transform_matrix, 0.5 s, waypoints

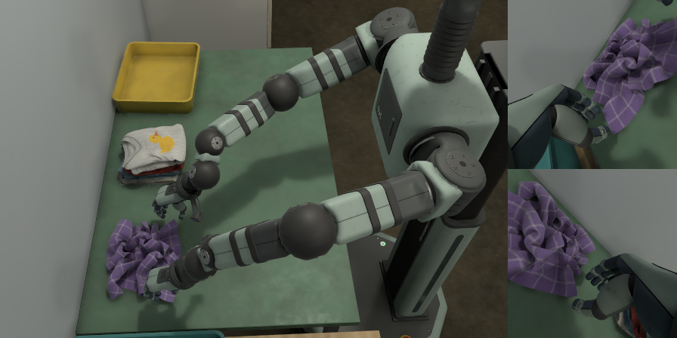R 628 28 841, 0 0 -100, 97 -23 0, 34, tips 12 16 104, 18 62 105, 4 63 105, -10 63 102. L 631 232 837, 1 0 -100, -99 15 -1, 22, tips 13 -23 104, 18 -56 105, 3 -57 105, -11 -58 102. Base. Camera 449 741 1920, -3 -62 -79, -100 5 -1
right matrix: 0.225 0.974 0.004 0.628 0.974 -0.225 -0.005 0.028 -0.004 0.005 -1.000 0.841; gripper: 0.034; thumb: 0.012 0.016 0.104; index: 0.018 0.062 0.105; middle: 0.004 0.063 0.105; ring: -0.010 0.063 0.102
left matrix: -0.154 -0.988 0.010 0.631 -0.988 0.154 -0.002 0.232 0.000 -0.010 -1.000 0.837; gripper: 0.022; thumb: 0.013 -0.023 0.104; index: 0.018 -0.056 0.105; middle: 0.003 -0.057 0.105; ring: -0.011 -0.058 0.102
base: 0.000 0.000 0.000

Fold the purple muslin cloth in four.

right matrix: 0.224 0.975 0.005 0.632 0.975 -0.224 -0.004 0.030 -0.003 0.006 -1.000 0.837; gripper: 0.025; thumb: 0.013 0.020 0.104; index: 0.018 0.058 0.105; middle: 0.004 0.061 0.105; ring: -0.010 0.060 0.102
left matrix: -0.154 -0.988 0.010 0.632 -0.988 0.154 -0.002 0.232 0.000 -0.010 -1.000 0.833; thumb: 0.013 -0.022 0.104; index: 0.018 -0.057 0.105; middle: 0.003 -0.058 0.105
